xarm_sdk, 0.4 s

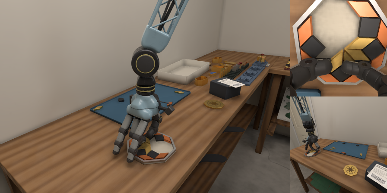R 693 154 21, 0 2 -100, 36 93 2, 14, tips 0 -23 158, 30 113 166, 0 14 160, -30 113 166. Camera 515 715 445, 28 -87 -41, -96 -30 -2
arm.set_servo_cartesian([693.2, 153.9, 20.8, 178.6, -0.4, 158.6])
arm.set_gripper_position(76)
arm.move_thumb(0.0, -22.6, 158.3)
arm.move_index(30.3, 112.8, 165.8)
arm.move_middle(0.0, 14.3, 160.4)
arm.move_ring(-30.3, 113.3, 166.1)

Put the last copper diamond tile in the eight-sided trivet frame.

arm.set_servo_cartesian([692.7, 126.2, 49.0, 178.2, -0.5, 152.9])
arm.set_gripper_position(204)
arm.move_thumb(0.0, -34.0, 159.3)
arm.move_index(30.3, 123.2, 158.4)
arm.move_middle(0.0, 29.3, 160.5)
arm.move_ring(-30.3, 122.0, 158.8)
